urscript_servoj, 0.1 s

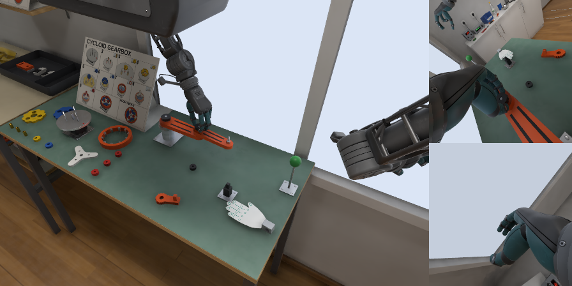R joints 21 89 -104 119 -48 -86 151, 253 -519 1102, 47 -32 -82, 68 -46 57, 55, tips 15 12 124, 24 82 125, 6 81 125, -10 41 66. L joints 66 26 -139 89 -29 9 70, 282 91 923, 1 0 -100, 29 96 0, 23, tips 16 -28 124, 23 -66 125, 6 -66 125, -10 -40 59. Torso joints 684. Base. Camera -370 -406 1555, 63 41 -66, 55 -84 0
servoj([0.3621, 1.5490, -1.8158, 2.0804, -0.8329, -1.4950, 2.6401]) # right
rq_move(110) # right
set_thumb([0.015, 0.012, 0.124]) # right
set_index([0.024, 0.082, 0.125]) # right
set_middle([0.006, 0.081, 0.125]) # right
set_ring([-0.010, 0.041, 0.066]) # right
servoj([1.1576, 0.4618, -2.4273, 1.5459, -0.5051, 0.1527, 1.2292]) # left
rq_move(193) # left
set_thumb([0.016, -0.028, 0.124]) # left
set_index([0.023, -0.066, 0.125]) # left
set_middle([0.006, -0.066, 0.125]) # left
set_ring([-0.010, -0.040, 0.059]) # left
set_torso([0.684])
set_base([0.000, 0.000, 0.0000])

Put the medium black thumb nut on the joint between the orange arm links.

servoj([0.3615, 1.5473, -1.8165, 2.0780, -0.8332, -1.4949, 2.6415]) # right
rq_move(111) # right
set_index([0.024, 0.081, 0.125]) # right
servoj([1.1622, 0.3496, -2.3986, 1.4065, -0.7344, 0.5166, 1.1396]) # left
rq_move(232) # left
set_thumb([0.016, -0.042, 0.120]) # left
set_index([0.022, -0.059, 0.123]) # left
set_middle([0.006, -0.060, 0.122]) # left
set_ring([-0.010, -0.041, 0.056]) # left
set_torso([0.685])
